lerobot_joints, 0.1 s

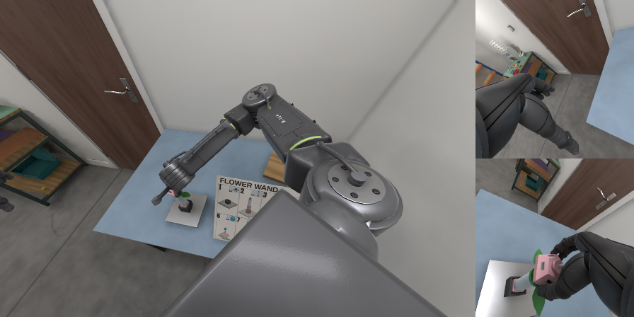R joints 82 36 -110 118 33 -71 96, 476 -80 211, 0 0 -100, 100 5 0, 49, tips 12 8 104, 20 71 106, 5 68 105, -8 35 47, -18 34 43. L joints 115 49 -110 105 73 -64 61, 576 198 425, 0 0 -100, -100 0 0, 81, tips 13 10 103, 18 -89 104, 3 -90 105, -11 -90 102, -24 -88 86. Torso joints 837. Base. Head -44 51. Camera 109 -52 741, 44 -44 -78, -70 -72 0
{"right_j1.pos": 81.8, "right_j2.pos": 36.2, "right_j3.pos": -110.0, "right_j4.pos": 118.0, "right_j5.pos": 32.6, "right_j6.pos": -71.2, "right_j7.pos": 96.3, "right_grip.pos": 61, "right_thumb_x.pos": 12.4, "right_thumb_y.pos": 7.7, "right_thumb_z.pos": 104.5, "right_index_x.pos": 20.2, "right_index_y.pos": 71.1, "right_index_z.pos": 105.7, "right_middle_x.pos": 5.0, "right_middle_y.pos": 68.4, "right_middle_z.pos": 105.4, "right_ring_x.pos": -8.0, "right_ring_y.pos": 35.3, "right_ring_z.pos": 47.3, "right_little_x.pos": -17.7, "right_little_y.pos": 34.0, "right_little_z.pos": 43.5, "left_j1.pos": 114.6, "left_j2.pos": 49.0, "left_j3.pos": -109.9, "left_j4.pos": 105.1, "left_j5.pos": 73.0, "left_j6.pos": -64.5, "left_j7.pos": 61.5, "left_grip.pos": 100, "left_thumb_x.pos": 12.7, "left_thumb_y.pos": 10.4, "left_thumb_z.pos": 103.3, "left_index_x.pos": 17.7, "left_index_y.pos": -89.1, "left_index_z.pos": 104.2, "left_middle_x.pos": 3.4, "left_middle_y.pos": -89.6, "left_middle_z.pos": 105.2, "left_ring_x.pos": -10.5, "left_ring_y.pos": -90.1, "left_ring_z.pos": 102.1, "left_little_x.pos": -23.6, "left_little_y.pos": -87.9, "left_little_z.pos": 85.7, "t1.pos": 837.4, "forward.pos": 0.0, "left.pos": 0.0, "turn_left.pos": 0.0, "pan.pos": -44.3, "tilt.pos": 51.4}

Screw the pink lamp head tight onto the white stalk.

{"right_j1.pos": 83.0, "right_j2.pos": 34.5, "right_j3.pos": -111.5, "right_j4.pos": 118.0, "right_j5.pos": 33.1, "right_j6.pos": -73.8, "right_j7.pos": 100.7, "right_grip.pos": 63, "right_thumb_x.pos": 12.5, "right_thumb_y.pos": 6.9, "right_thumb_z.pos": 104.5, "right_index_x.pos": 20.3, "right_index_y.pos": 71.9, "right_index_z.pos": 105.6, "right_middle_x.pos": 5.1, "right_middle_y.pos": 69.2, "right_middle_z.pos": 105.2, "right_ring_x.pos": -8.0, "right_ring_y.pos": 33.8, "right_ring_z.pos": 47.6, "right_little_x.pos": -16.9, "right_little_y.pos": 34.3, "right_little_z.pos": 44.1, "left_j1.pos": 114.6, "left_j2.pos": 49.1, "left_j3.pos": -110.0, "left_j4.pos": 105.2, "left_j5.pos": 72.9, "left_j6.pos": -64.5, "left_j7.pos": 61.5, "left_grip.pos": 100, "left_thumb_x.pos": 12.7, "left_thumb_y.pos": 10.4, "left_thumb_z.pos": 103.3, "left_index_x.pos": 17.7, "left_index_y.pos": -89.1, "left_index_z.pos": 104.2, "left_middle_x.pos": 3.4, "left_middle_y.pos": -89.6, "left_middle_z.pos": 105.2, "left_ring_x.pos": -10.5, "left_ring_y.pos": -90.1, "left_ring_z.pos": 102.1, "left_little_x.pos": -23.7, "left_little_y.pos": -87.9, "left_little_z.pos": 85.7, "t1.pos": 837.7, "forward.pos": 0.0, "left.pos": 0.0, "turn_left.pos": 0.0, "pan.pos": -44.3, "tilt.pos": 51.4}
